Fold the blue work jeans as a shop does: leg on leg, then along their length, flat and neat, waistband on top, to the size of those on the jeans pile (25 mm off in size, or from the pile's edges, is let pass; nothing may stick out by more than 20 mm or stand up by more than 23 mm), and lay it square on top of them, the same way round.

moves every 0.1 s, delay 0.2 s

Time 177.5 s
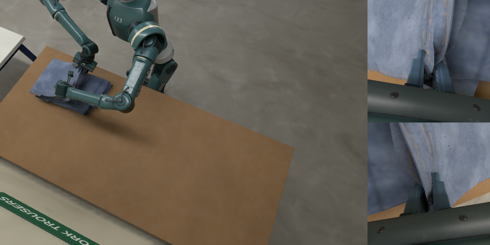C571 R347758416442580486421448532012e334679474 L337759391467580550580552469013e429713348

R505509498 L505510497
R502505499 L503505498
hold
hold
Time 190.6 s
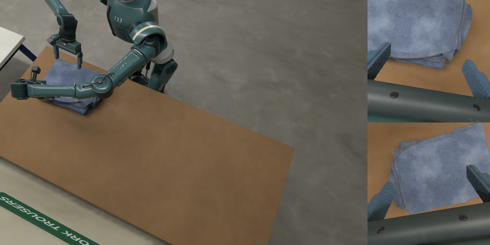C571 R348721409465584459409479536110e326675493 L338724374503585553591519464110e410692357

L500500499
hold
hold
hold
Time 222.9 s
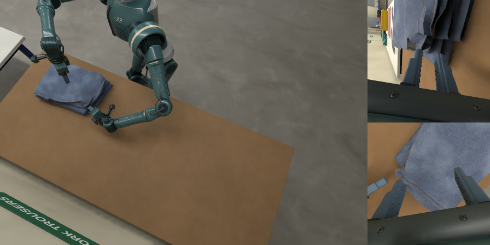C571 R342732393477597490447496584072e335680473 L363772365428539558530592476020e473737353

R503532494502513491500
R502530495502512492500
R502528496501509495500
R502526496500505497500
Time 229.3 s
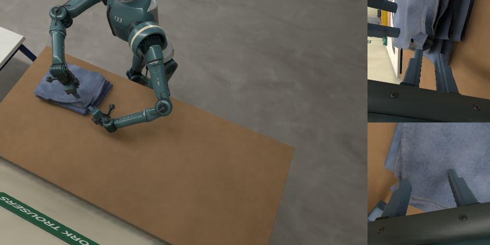C571 R344763387494600498471500596057e340701463 L363772365428539558530592476020e473737353

hold
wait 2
R500494502500498502500 L501493499500500500507
R499488504500496503504 L501485498500500500516
R498483505499494504500 L502479498
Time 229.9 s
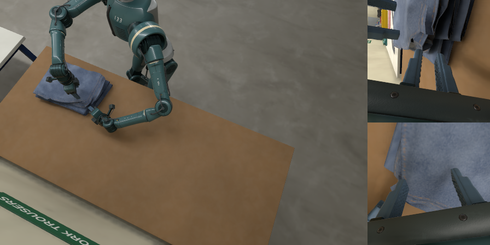C571 R344763388494600498471500596067e340701463 L363772365429539558530592476020e473737353

R498482505499494504508 L502480499500500500513
R499481506499493504500 L501478499
R499480507499493505503 L500476498500500500512
R498478508499492506500 L500473499500501498500
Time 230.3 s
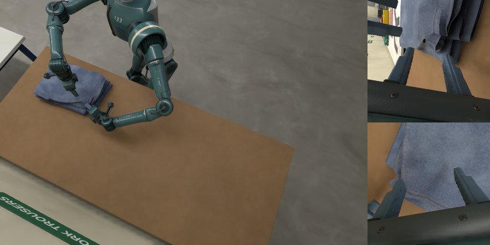C571 R343756390488599496463499593075e338697466 L364764364428539558530592476046e475734352

R498476509499491506504 L500472500499501496507
R498474509499490506500e494479513 L499471501499502493500
R498473510498489507504 L499470503499503489507
R498472510498488508500 L497469505498504486500
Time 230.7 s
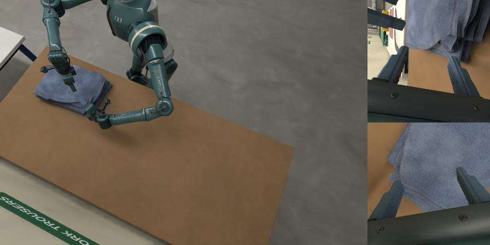C571 R342747393481598492452498587082e335691470 L363752364431542559534591475062e475728350

R498470511498488508504 L494467507498504485507
R498469512498488508500 L491466509498504485500
R498469512498487508504 L489466511498504485507
R499468512499487509500 L487466513498504484500
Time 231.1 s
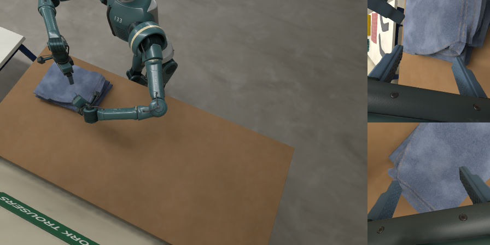C571 R341734398471595484438494578090e332682476 L362739366444556561550582471076e467723346

R499469512499487509504 L484465515499504484507
R499471511498487509500 L482467518499504485500
R498472511498487508504 L481469519498504485505
R499473511498488508500 L480471520498504486500
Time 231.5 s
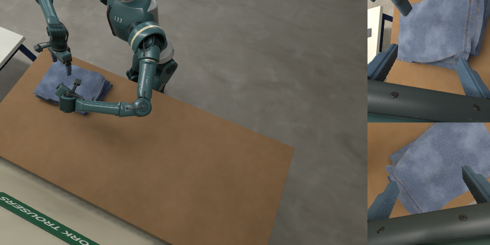C571 R341722403463590476425487565098e331674484 L356724372462568563565568466090e448717344

R499475510498489508503 L479473520499504487505
R499478509499490507500 L479476519499504488500
R499481508499491506500 L479478519499503489504
R500483508499492505500 L480481518499502490500
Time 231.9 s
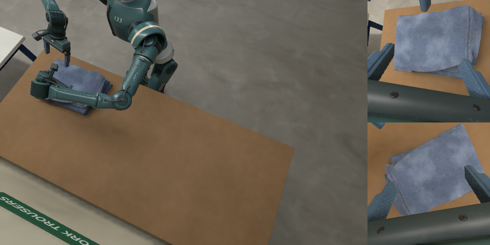C571 R340710407458584466417479551105e329668492 L347712380481575564575553461100e427707348

R500485507499492505504 L482483517499502491503e470471521
R500487506499493505500 L483485516499502492500e476470521
R500488505499494504500 L484486515499502493503e477472523
R500489505499494504500 L485488514499502494500
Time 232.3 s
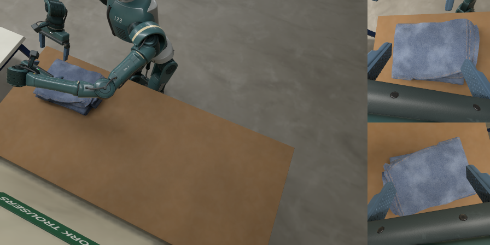C571 R340704411456580459413473541109e329666498 L339705387494577563580541457107e411696357

R500491505499495503500 L487490512499502495500
R500494503 L492494507500501497500
R500498501500499501500 L497498503
L500500499500500500500
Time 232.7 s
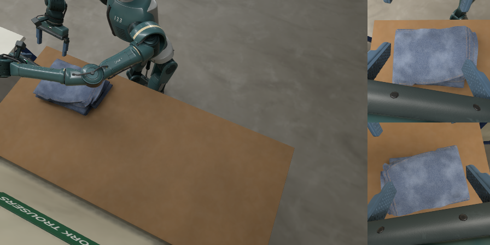C571 R340699413456577455411470535109e328664503 L333700393503578562582533454110e401686367

L500500500
hold
hold
hold
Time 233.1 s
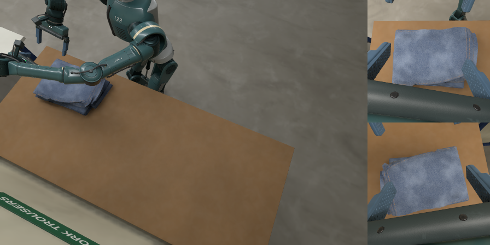C571 R340699413455577454411469535109e328664503 L332700393503578562583533454110e400685369

hold
hold
hold
hold
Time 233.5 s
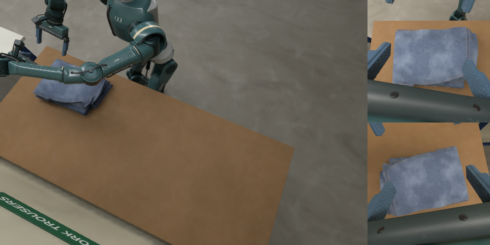C571 R340699413455577454411469535109e328664503 L332700393503578562583533454110e400685369

hold
hold
hold
hold
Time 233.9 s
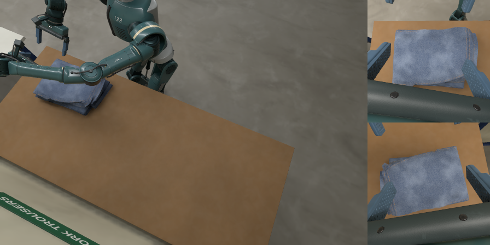C571 R340699413455577454411469535109e328664503 L332700393503578562583533454110e400685369

done
